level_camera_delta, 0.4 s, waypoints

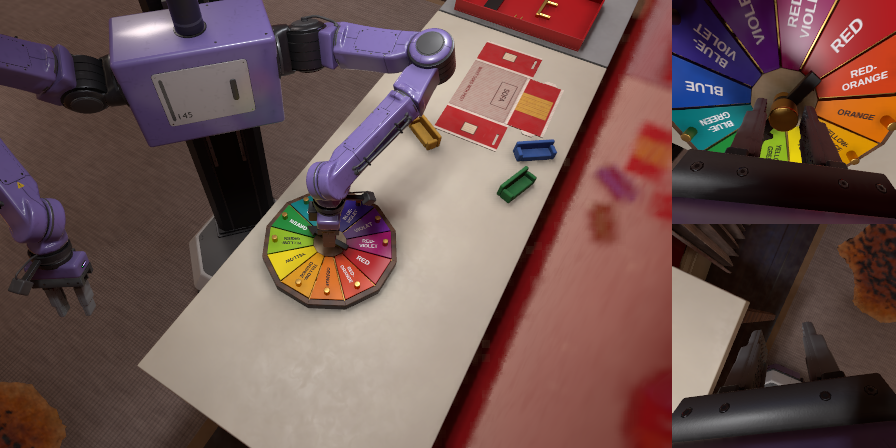R -513 875 368, 2 92 -39, -100 0 -5, 41. L -11 959 592, 0 100 1, -4 1 -100, 38. Base. Camera 1029, 0 84 54, 100 0 0

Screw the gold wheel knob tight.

R500500500 L500500500500502500462 B500500500
